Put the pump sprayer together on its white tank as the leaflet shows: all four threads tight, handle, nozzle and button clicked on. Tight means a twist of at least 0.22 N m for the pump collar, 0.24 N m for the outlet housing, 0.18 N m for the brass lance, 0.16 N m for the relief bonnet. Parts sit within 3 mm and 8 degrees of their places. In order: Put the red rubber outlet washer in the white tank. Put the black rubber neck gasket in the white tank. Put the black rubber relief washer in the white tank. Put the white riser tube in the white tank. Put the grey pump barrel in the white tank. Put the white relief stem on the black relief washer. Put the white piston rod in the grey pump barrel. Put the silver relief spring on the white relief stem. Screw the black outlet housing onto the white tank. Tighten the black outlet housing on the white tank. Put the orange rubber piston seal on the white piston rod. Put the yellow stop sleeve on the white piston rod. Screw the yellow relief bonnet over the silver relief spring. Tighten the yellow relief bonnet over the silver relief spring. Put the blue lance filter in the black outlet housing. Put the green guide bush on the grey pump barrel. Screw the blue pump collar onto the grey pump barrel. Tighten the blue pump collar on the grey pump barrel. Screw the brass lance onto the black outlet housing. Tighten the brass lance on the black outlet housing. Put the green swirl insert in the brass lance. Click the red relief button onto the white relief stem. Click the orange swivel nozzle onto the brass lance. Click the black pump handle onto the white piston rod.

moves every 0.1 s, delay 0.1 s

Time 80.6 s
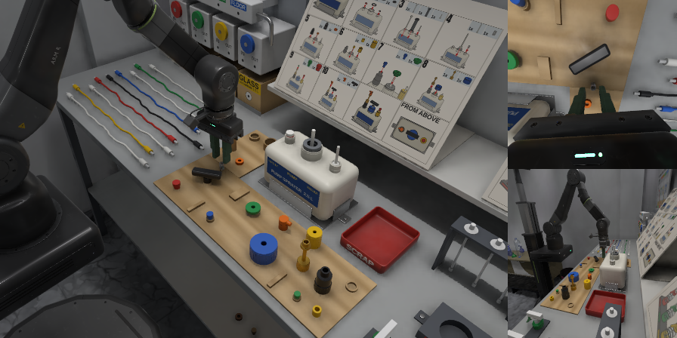C540 R479674463500600500421500562025e431539445

R500517501
R499517501
R499511500
hold
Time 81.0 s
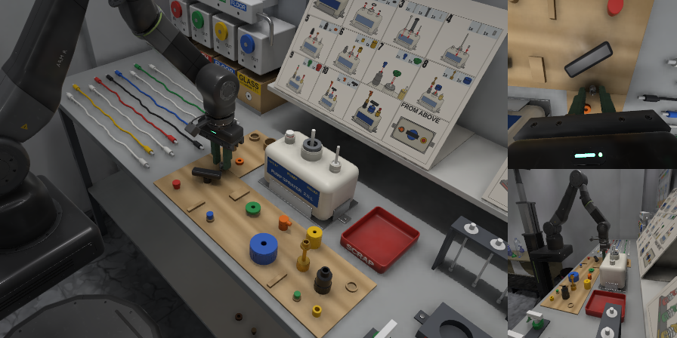C540 R479680464500600500421500562025e434542447

R499501499
hold
R499500500501500500493
hold
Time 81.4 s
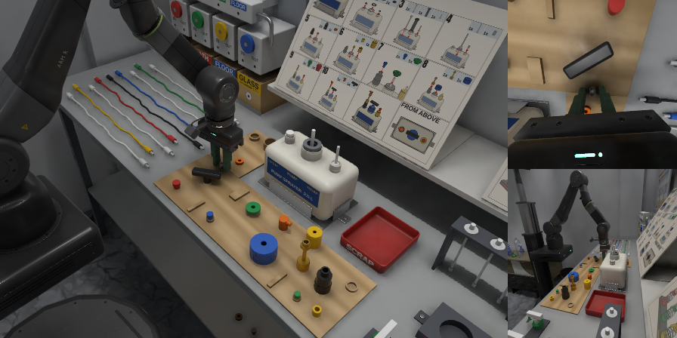C540 R479681464500600500421500562025e435543448

R499499499500500500500
hold
R499499500500500500493
hold
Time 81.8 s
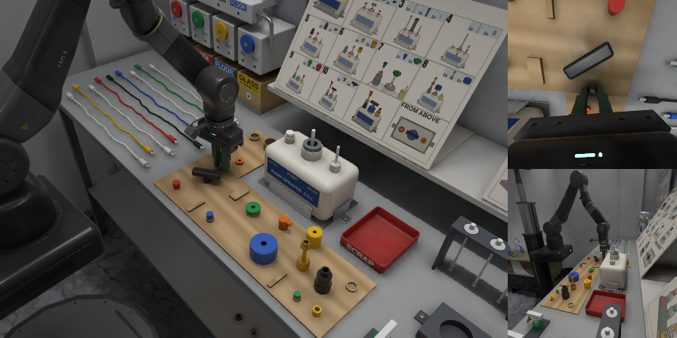C540 R479681464500600500421500562012e435543448

R500500500500500500496
hold
R499499499500500500496
R499499499
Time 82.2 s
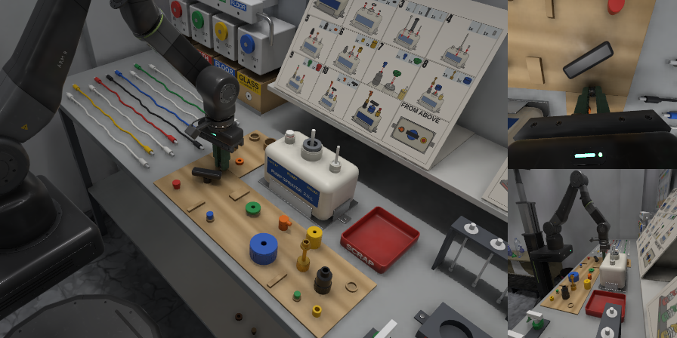C540 R479681464500600500421500562012e435543448

hold
hold
R502486496
R507472491500499499500
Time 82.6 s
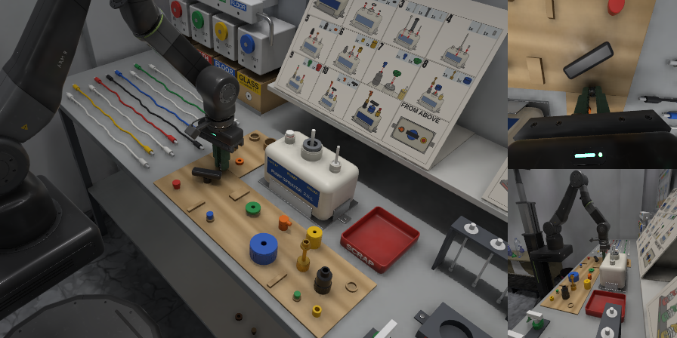C540 R479681463500600500421500562012e435543448

R515465481500498499500
R522467472500497500500
R527469468
R530471468500498500500
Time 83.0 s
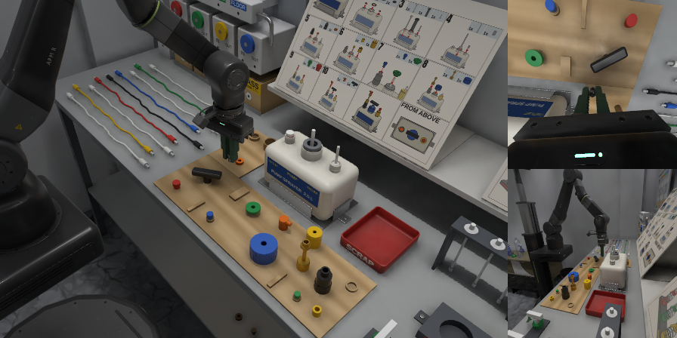C540 R488665453500600501419500559012e432535435

R533471470499498500500
R535472472499497500500
R537472475
R539473477500498500500
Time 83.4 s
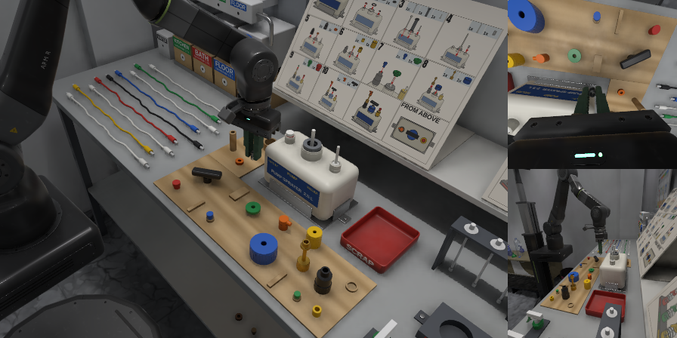C540 R501655442500600500417500556012e434534429

R541474481500497500500
R543474484
R544474487500498499500
R545475490500498499500
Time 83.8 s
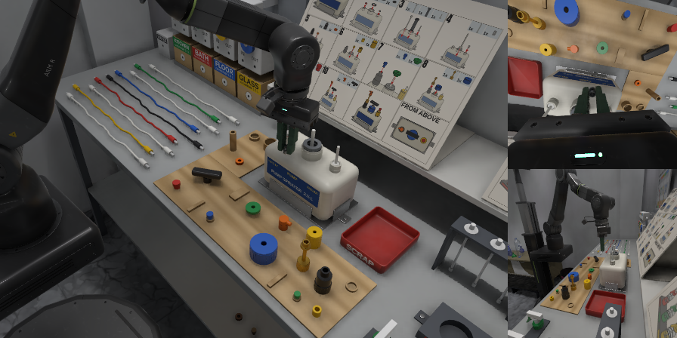C540 R522643434500600500416499553012e442538423

R546476492500497499500
R545477492
R537481494500498500500
R526486496
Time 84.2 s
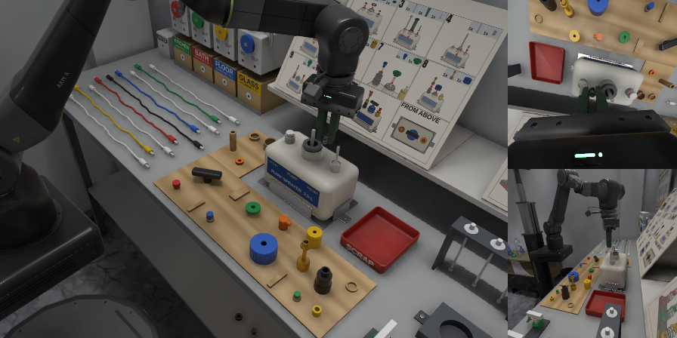C540 R539634431500600500414500551012e450545422

R513492498
R503496499
R499498500
hold
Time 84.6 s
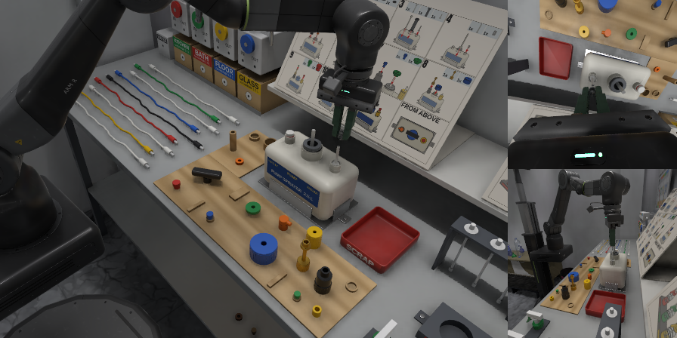C540 R545631430500600500414500550012e455549422

hold
hold
hold
hold
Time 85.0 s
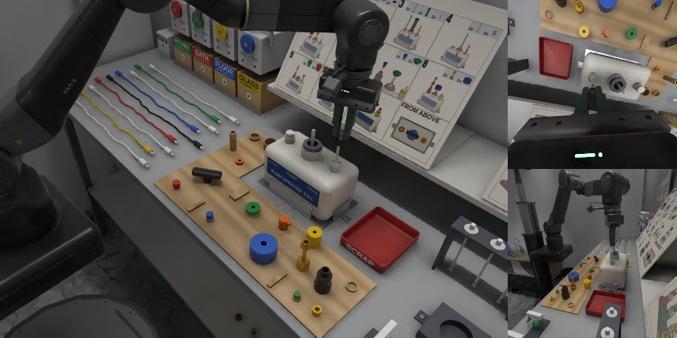C540 R545631430500600500414500550012e455549422

hold
hold
hold
hold
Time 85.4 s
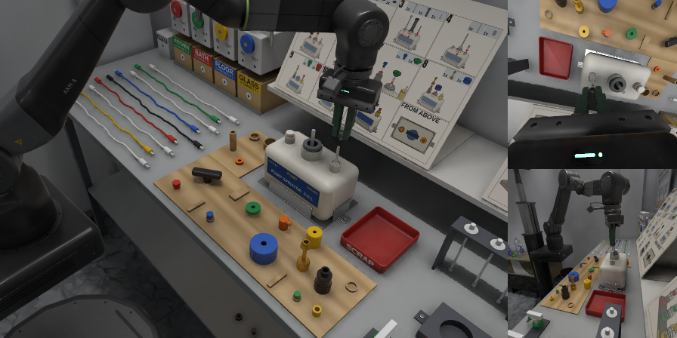C540 R545632430500600500414500550012e455549422

hold
hold
hold
hold
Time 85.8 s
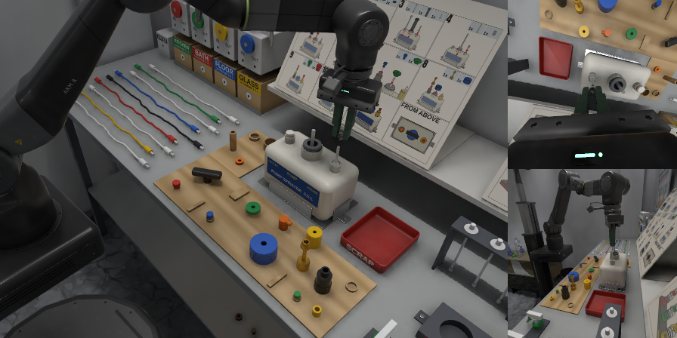C540 R545631430500600500414500550012e455549422

R498507501
R498515501
R498514501
R498508500
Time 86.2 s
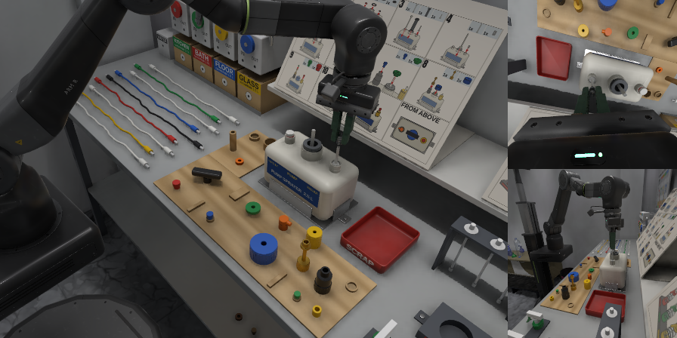C540 R545636430500600500414500550012e456550422

R498509500
R498514500
R499521500
R499523500
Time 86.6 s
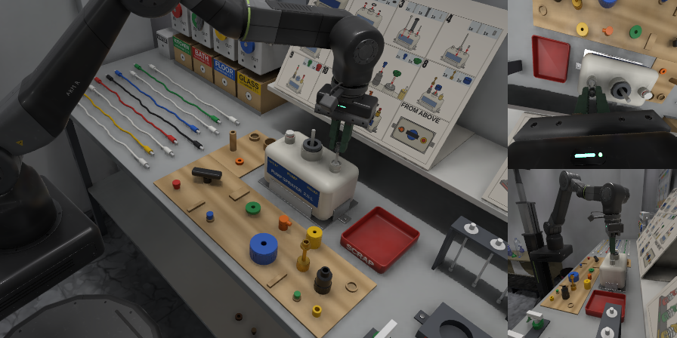C540 R544642430500600500414500550012e458552423

R499518500
R498510500
R498503500
hold
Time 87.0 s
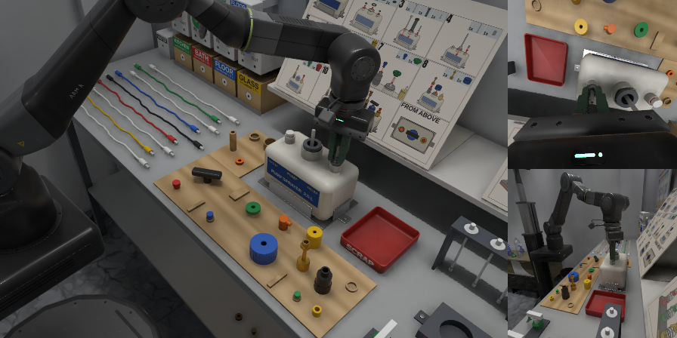C540 R545648430500600500414500550012e459554423

hold
R499500500500500500515
R499500500500500500508
hold
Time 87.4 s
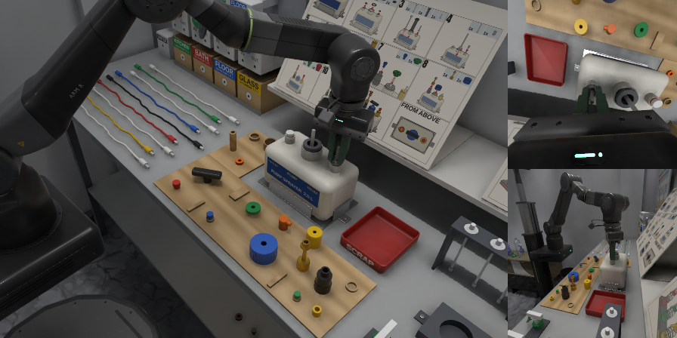C540 R545648430500600500414500550014e459554423

hold
hold
R498498500
hold
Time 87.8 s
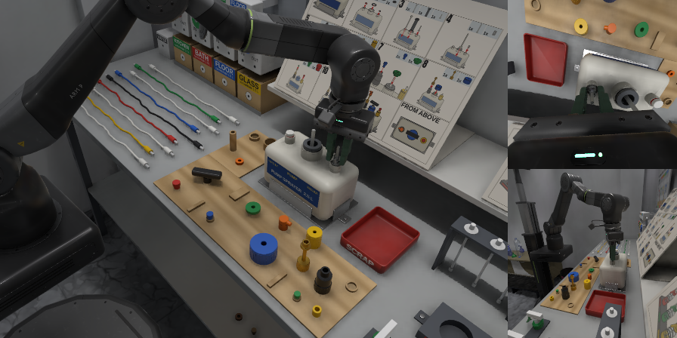C540 R545648430500600500414500550020e459554423

hold
hold
hold
hold
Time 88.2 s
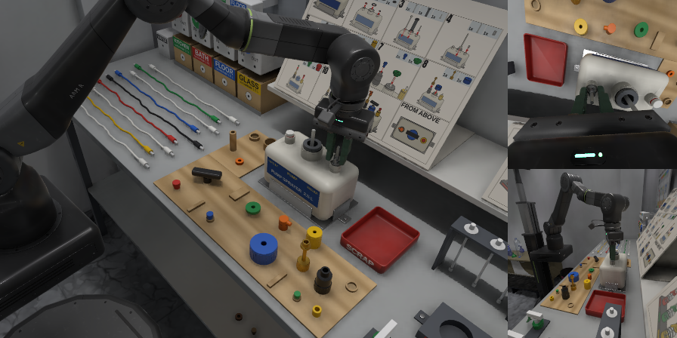C540 R544648430500600500414500550020e459554423

R498485497500497500503
R497473493500493500508
R495474479500488499500
R493486466500486500512
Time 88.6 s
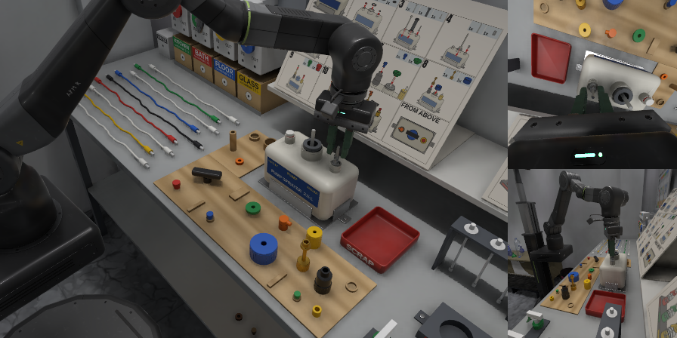C540 R544641428500600500410500544020e457552422

R491497456500486500500
R490506453500486500504
R489510451500487500500
R490512451500487500505
